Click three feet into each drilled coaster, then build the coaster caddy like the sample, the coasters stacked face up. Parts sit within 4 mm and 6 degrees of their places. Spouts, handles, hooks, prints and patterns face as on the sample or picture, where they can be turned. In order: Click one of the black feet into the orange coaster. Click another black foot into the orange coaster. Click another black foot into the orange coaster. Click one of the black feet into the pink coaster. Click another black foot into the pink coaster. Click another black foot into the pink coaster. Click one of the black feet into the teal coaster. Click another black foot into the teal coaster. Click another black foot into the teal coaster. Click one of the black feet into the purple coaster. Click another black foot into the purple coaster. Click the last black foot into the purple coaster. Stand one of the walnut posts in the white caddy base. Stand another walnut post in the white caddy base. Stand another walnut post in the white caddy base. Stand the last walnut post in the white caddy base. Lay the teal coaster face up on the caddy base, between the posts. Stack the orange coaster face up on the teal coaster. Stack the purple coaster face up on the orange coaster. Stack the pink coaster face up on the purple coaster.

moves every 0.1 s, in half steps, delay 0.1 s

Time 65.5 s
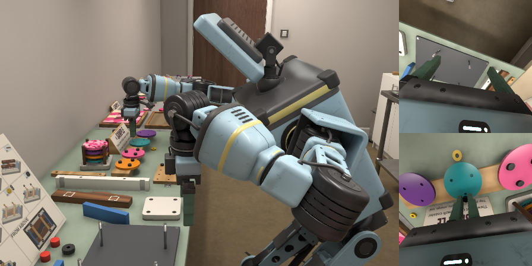C519 R435641639500600499495499400012e510596656 L499608428500600500510500400110e559581388

R500518500
R500512500
R500510500
R500514500
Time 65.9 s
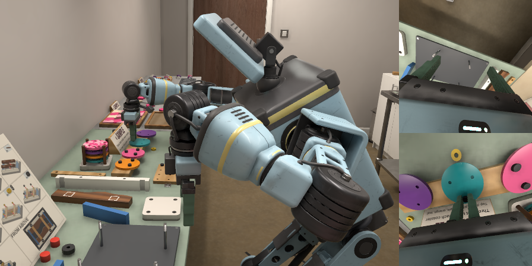C519 R435645639500600499495499400012e510597656 L499608428500600500510500400110e559581388

R500518500
R500522500
R500528500
R500530500
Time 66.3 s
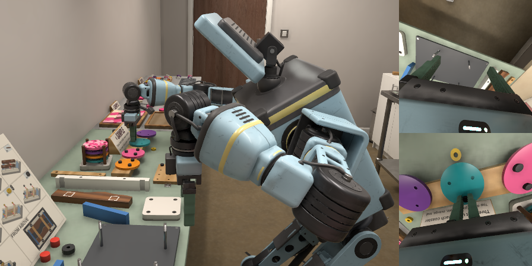C519 R435646639499600499495499400012e510598656 L500608428500600500510500400110e559581388

hold
R500520500
R500510500
R500504500
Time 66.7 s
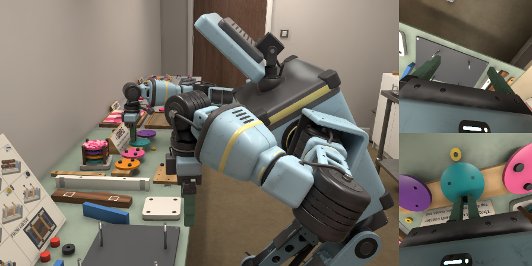C519 R435646639500600500495500400012e510598656 L500608428500600500510500400110e559581388

R500500498
R500498498
hold
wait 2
R500498500500500500513
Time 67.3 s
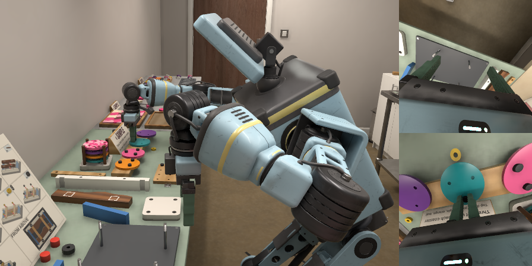C519 R435646639500600499495499400012e510598656 L499608428500600500510500400110e559581388

hold
hold
hold
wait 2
R500488500
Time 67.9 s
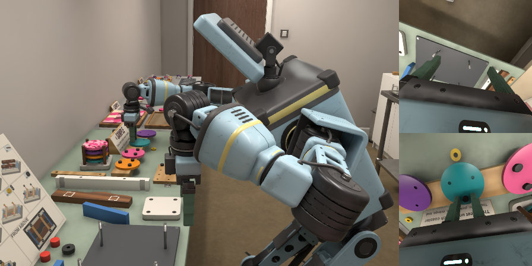C519 R435645639500600499495499400025e510598656 L499608428500600500510500400110e559581388

R503476495
R517470477
R534470456e514488514
R549478436e519490517
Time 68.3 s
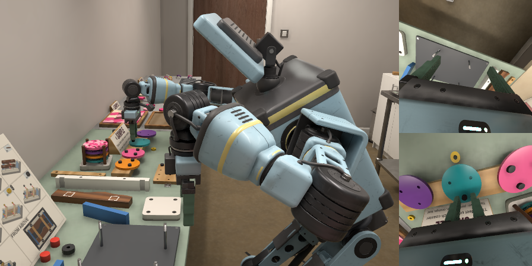C519 R438641636500600499495499400025e511596657 L499608428500600500510500400110e559581388

R559488422e519498515
R562498418e512500510
R562500414
R562500414
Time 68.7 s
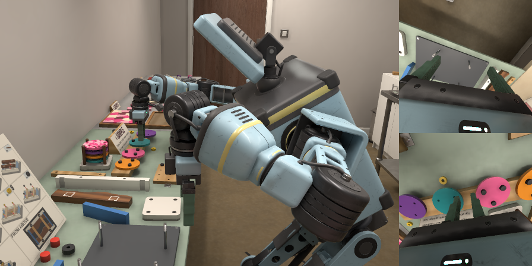C519 R450638619500600500495500400025e514595660 L499608428500600500510500400110e559581388

R564500415
R564500413
R562500416
R562502416
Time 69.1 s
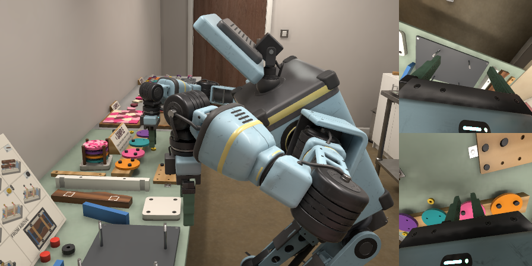C519 R464638601500600500495500400025e512597658 L499608428500600500510500400110e559581388

R564506415e474506476
R560518418e472506474
R552532427
R535548452
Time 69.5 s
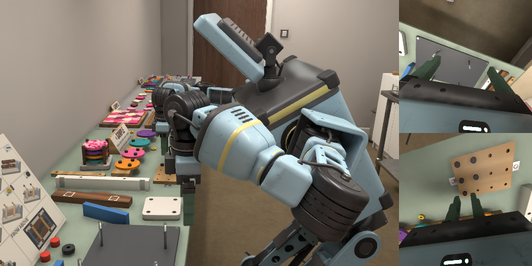C519 R477641584500600500495500400025e506599652 L500608428500600500510500400110e559581388

R520554475
R509546491
R502530498
R500514500
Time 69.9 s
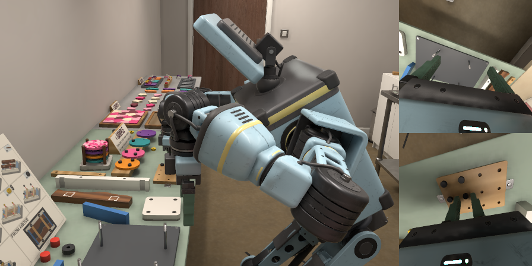C519 R481651578501600500495500400025e506604651 L499608428500600500510500400110e559581388

R500504500
hold
hold
R498500500500500502475
hold
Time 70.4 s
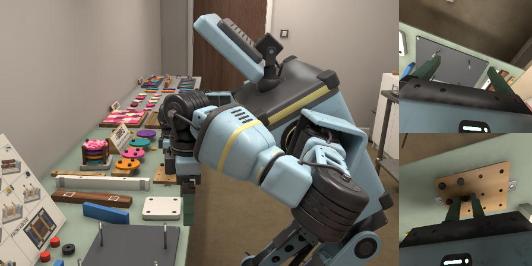C519 R481652578501600500495500400025e506604651 L499608428500600500510500400110e559581388

R500500500
hold
hold
hold
R500488500
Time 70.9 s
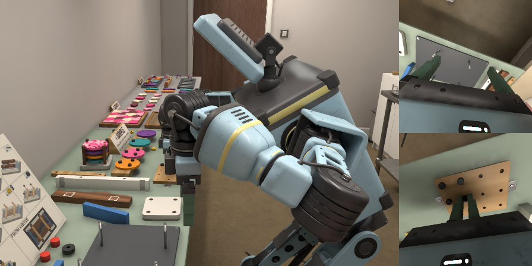C519 R481652578500600500495500400012e506604651 L499608428500600500510500400110e559581388

R500474502
R495454507
R489442518
R474442540500500498500
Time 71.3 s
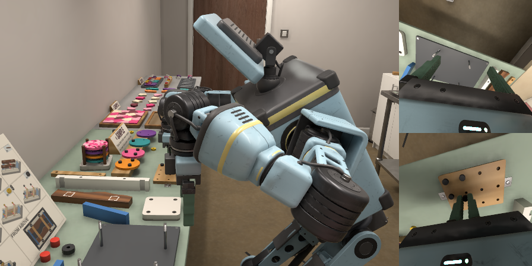C519 R480643580500600500495500400012e506600652 L499608428500600500510500400110e559581388

R459452563
R449470577
R446488583e533484531
R444498585
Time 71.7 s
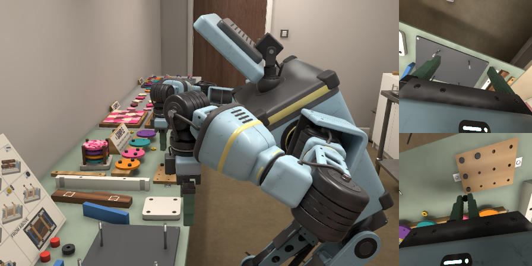C519 R470636595501600499495499400012e512596658 L499608428500600500510500400110e559581388

R444500585
R444500587
R444502585
R444502585
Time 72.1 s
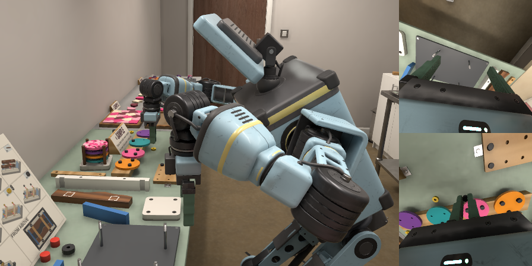C519 R457636614501600499495499400012e516595661 L499608428500600500510500400110e559581388

R446502581
R452504572
R462508558e498494498
R473514538
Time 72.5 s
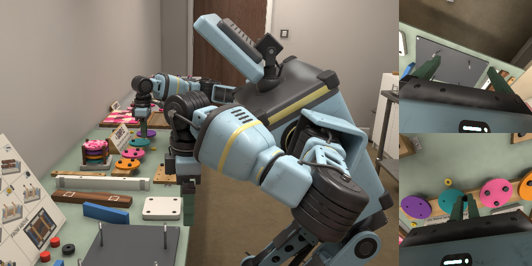C519 R447637629500600499495499400012e516595661 L499608428500600500510500400110e559581388

R485516522
R493514509
R498508502
hold
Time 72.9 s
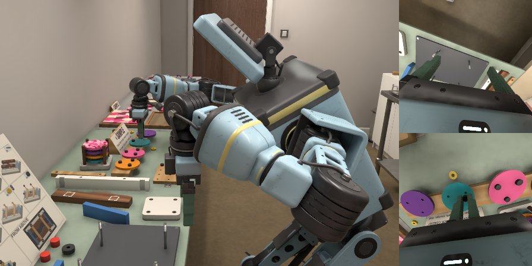C519 R445640633500600499495499400012e516595661 L499608428500600500510500400110e559581388

hold
R500500500
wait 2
R500510500
R500520500
R502522500
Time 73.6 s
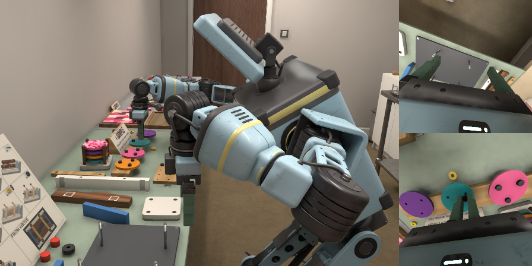C519 R445642632500600500495500400012e516596661 L499608428500600500510500400110e559581388

R500518500
R500512500
R500510498
R500514500
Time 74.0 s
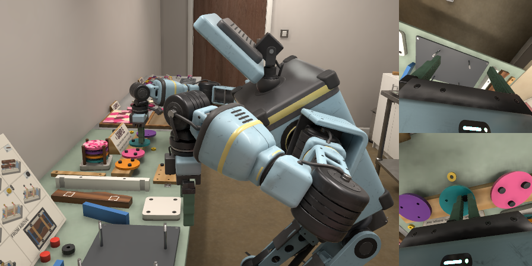C519 R445645632500600500495500400012e516597661 L499608428500600500510500400110e559581388

R500518500
R500522500
R500528500
R500532500
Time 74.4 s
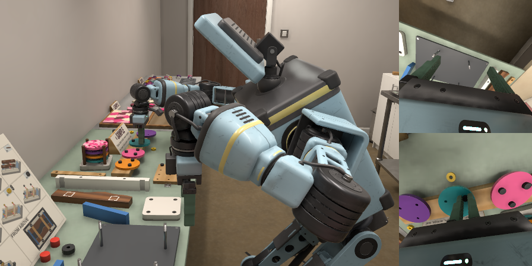C519 R445645632499600500495499400012e516597661 L500608428500600500510500400110e559581388

R500530500
R500520500
R500510500
R500504500
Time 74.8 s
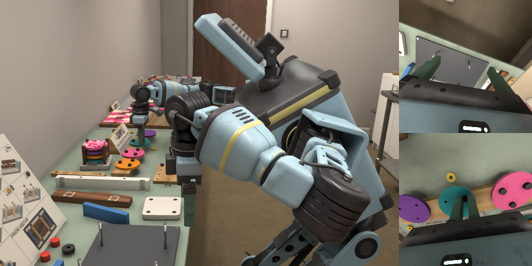C519 R445646632500600500495500400012e516598661 L500608428500600500510500400110e559581388

R500498500
hold
hold
R500498500
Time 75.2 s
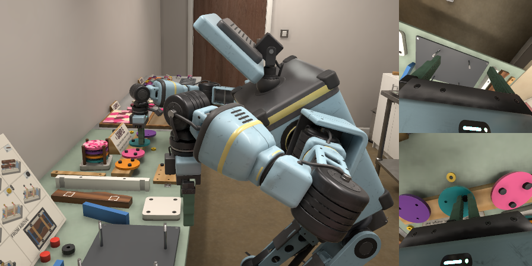C519 R445646632500600499495499400012e516598661 L499608428500600500510500400110e559581388

hold
R500498500500500500513
hold
R500500500
hold
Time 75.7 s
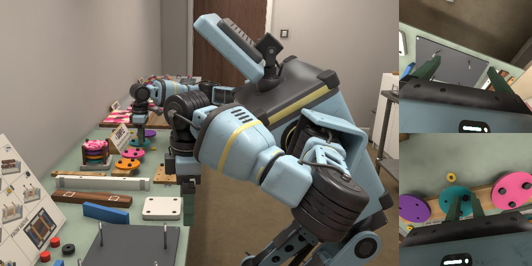C519 R445645632500600499495499400025e516597661 L499608428500600500510500400110e559581388

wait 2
R500488500
R505474493
R522466472
R541470449
R558480431e514492510
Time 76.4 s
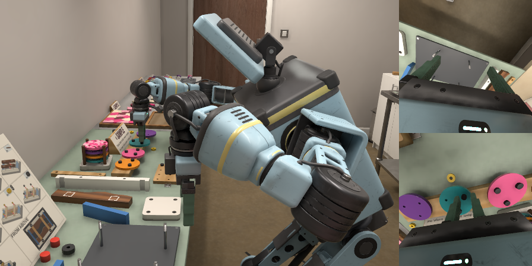C519 R448640628500600500495500400025e517596662 L499608428500600500510500400110e559581388

R569490419e511494508
R570496415e502498502
R572500414e498502498
R572500412e489502492
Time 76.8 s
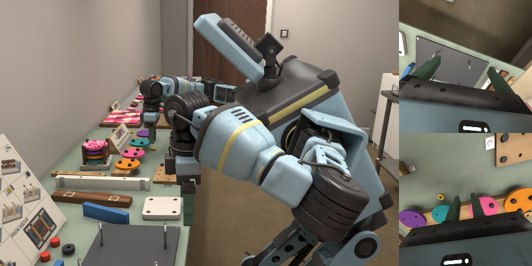C519 R463638611500600500495500400025e518595663 L500608428500600500510500400110e559581388

R572500412
R572502412
R572504414
R570514417
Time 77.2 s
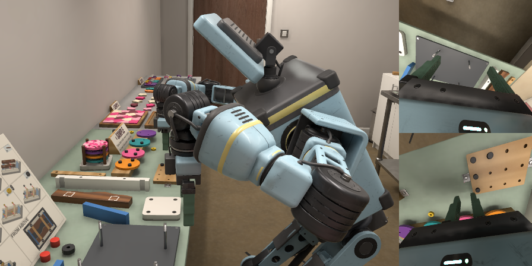C519 R478638593500600500495500400025e513597659 L499608428500600500510500400110e559581388

R563528424
R546548444
R525558468e487524484
R510550486498500500500
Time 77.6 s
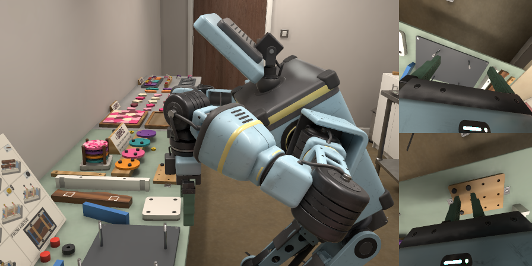C519 R490646579500600500495500400025e507602653 L499608428500600500510500400110e559581388

R504534497
R500516502
hold
hold
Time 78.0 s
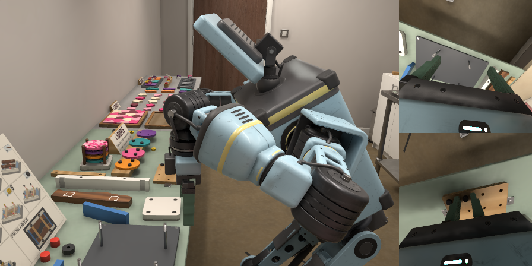C519 R491652578500600500495500400025e508604653 L499608428500600500510500400110e559581388

hold
R500500500500500500475
hold
hold
hold
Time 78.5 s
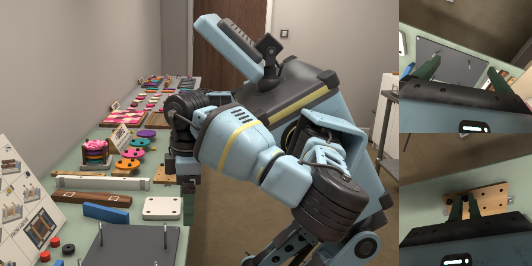C519 R491652578500600499495499400012e508604653 L499608428500600500510500400110e559581388

hold
hold
R500488498
R498472500
R493452509
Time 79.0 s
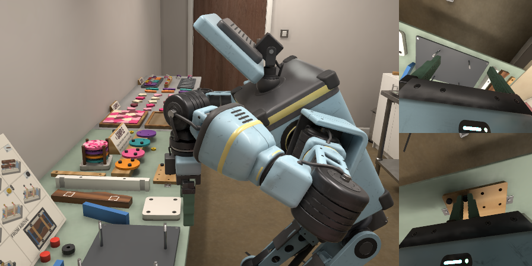C519 R491649578500600499495499400012e508603653 L499608428500600500510500400110e559581388

R485438522
R470440545
R454454568
R446476583
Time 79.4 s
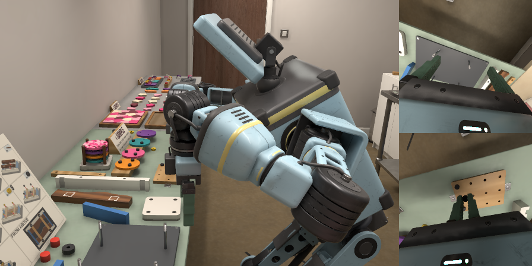C519 R485637587500600499495499400012e512597658 L499608428500600500510500400110e559581388

R440492588
R441500590e539488529
R441500590e532488522
R441500590e527492518
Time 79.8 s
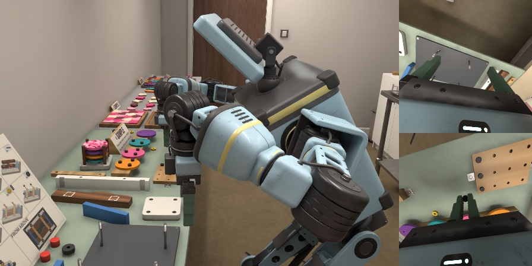C519 R472636606500600499495499400012e520595664 L499608428500600500510500400110e559581388

R440502588
R440500588502500500500
R440500588
R442502588
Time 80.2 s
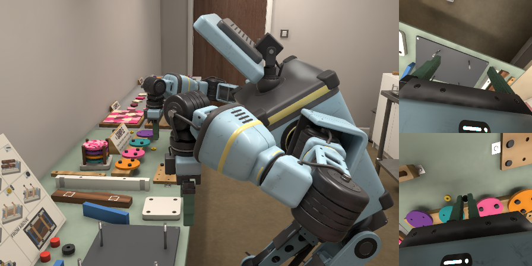C519 R459636625501600499495499400012e523594666 L499608428500600500510500400110e559581388

R444504583
R449504575
R457508561
R470512541
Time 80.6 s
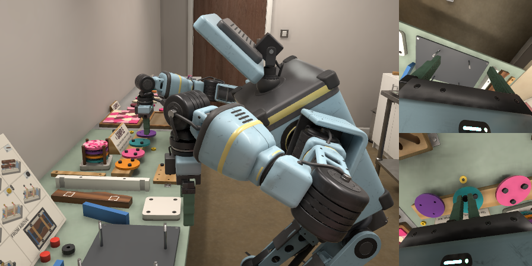C519 R448637641501600499495499400012e520595664 L499608428500600500510500400110e559581388

R484516525
R493514509
R496508503
R498504498
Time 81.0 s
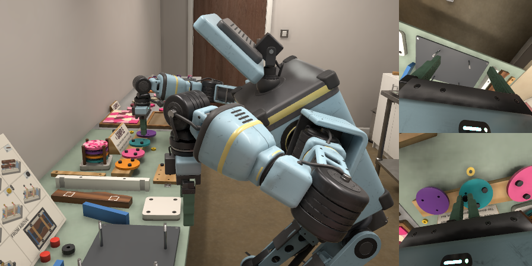C519 R446640645500600500495500400012e519596663 L499608428500600500510500400110e559581388

hold
hold
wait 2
R502508500
R502516500
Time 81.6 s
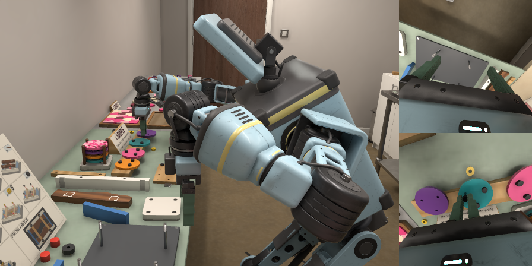C519 R446640644500600500495500400012e519596663 L499608428500600500510500400110e559581388

R502520500e502498502
R500518500
R500512500
R500512500
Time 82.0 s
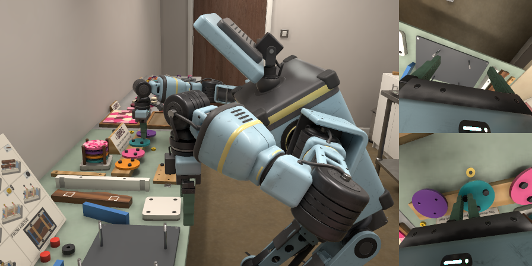C519 R446644644500600500495500400012e520596664 L499608428500600500510500400110e559581388

R500514500
R500516500
R500520500
R500528500
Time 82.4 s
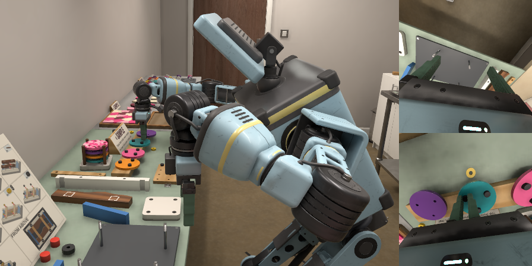C519 R446645644499600500495500400012e520597664 L500608428500600500510500400110e559581388

R500530502
hold
R500520502
R500510500
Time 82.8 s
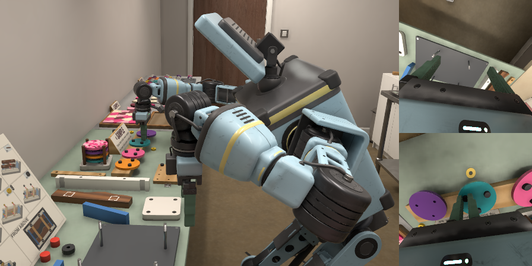C519 R446646644499600500495500400012e520597664 L500608427500600500510500400110e559581388

R500504500
R500498500
hold
hold
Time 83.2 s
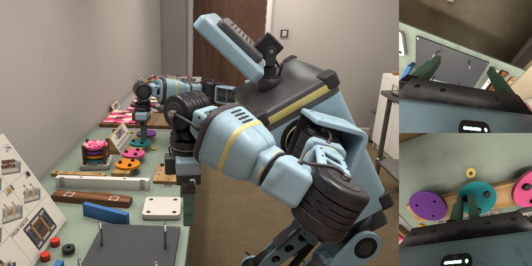C519 R446645644500600500495500400012e520597664 L499608428500600500510500400110e559581388

hold
R500498500500500500513
hold
hold
hold
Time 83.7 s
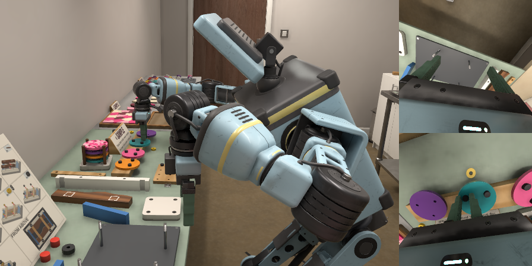C519 R446645644500600500495500400025e520597664 L499608428500600500510500400110e559581388

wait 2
R500490500
R501478496
R511468476
R521468452
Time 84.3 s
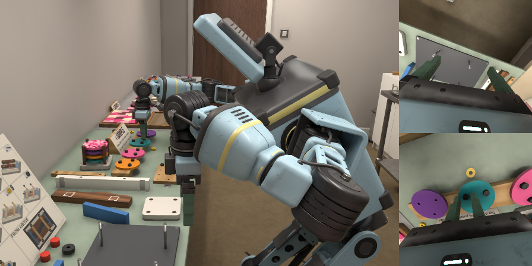C519 R446642644500600500495500400025e520596664 L499608428500600500510500400110e559581388

R532478430
R538490415
R541496409e495500497
R543498407e489494494
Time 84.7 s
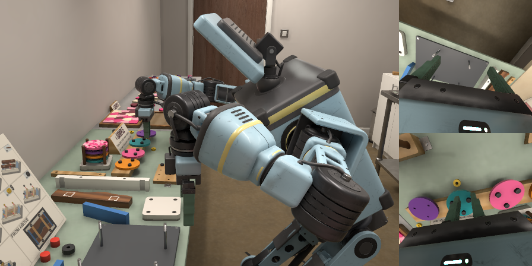C519 R453638628500600500495500400025e520595664 L499608428500600500510500400110e559581388

R543500407
R543502407
R541502407
R541508409
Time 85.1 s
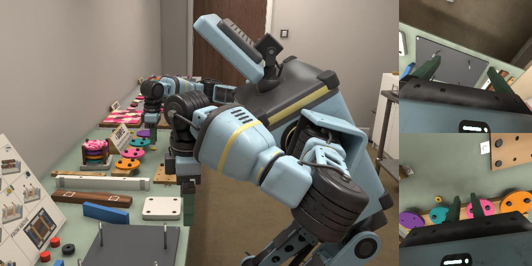C519 R463638608500600500495500400025e515596661 L499608428500600500510500400110e559581388

R540522415
R535536424
R523550450
R511554476
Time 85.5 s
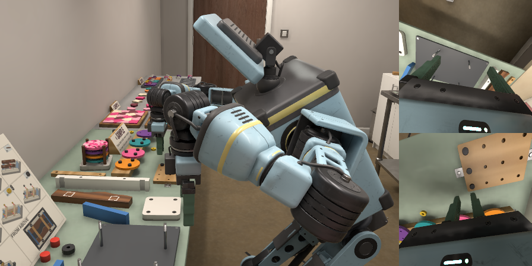C519 R471644591500600500495500400025e510600655 L499608428500600500510500400110e559581388

R503544491
R502528498
R500514502
hold
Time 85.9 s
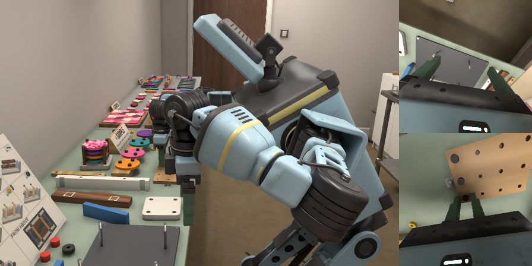C519 R472652589501600500495500400025e510603655 L499608428500600500510500400110e559581388

hold
hold
R500500500500500502475
hold
R500500500
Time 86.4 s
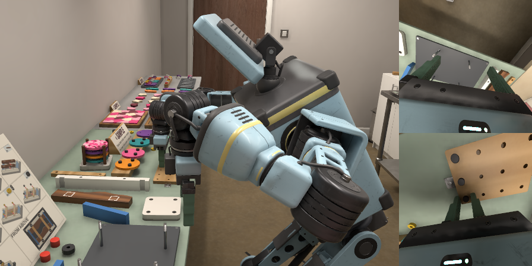C519 R471652589500600500495500400015e510603655 L499608428500600500510500400110e559581388

hold
hold
hold
R500486500e498488500
R498468502e498480502
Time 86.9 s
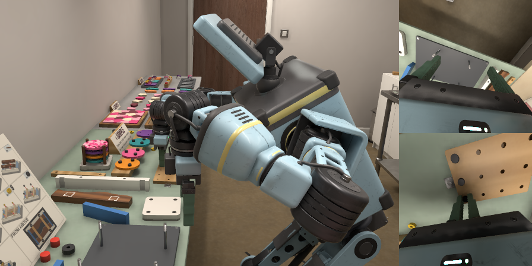C519 R471652589500600500495500400012e510603655 L499608428500600500510500400110e559581388

R494446513
R488434528
R476442558500500498500
R464460586
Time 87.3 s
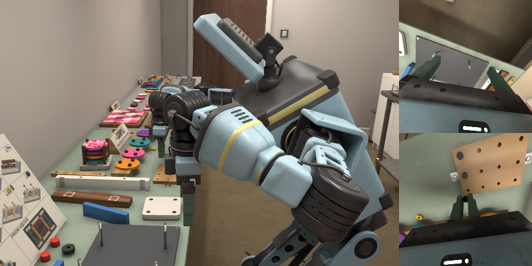C519 R470640593500600500495500400012e512597658 L499608428500600500510500400110e559581388

R461480601
R459494603
R457500604
R455500604e523486517
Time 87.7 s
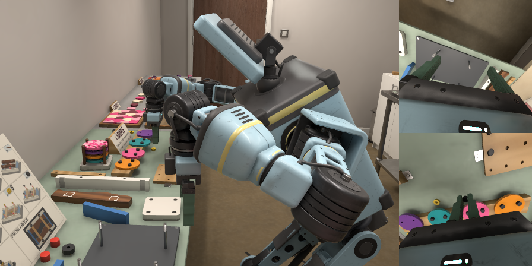C519 R461636615501600499495499400012e519596663 L499608428500600500510500400110e559581388

R457500606
R459500605
R459500603
R457502604
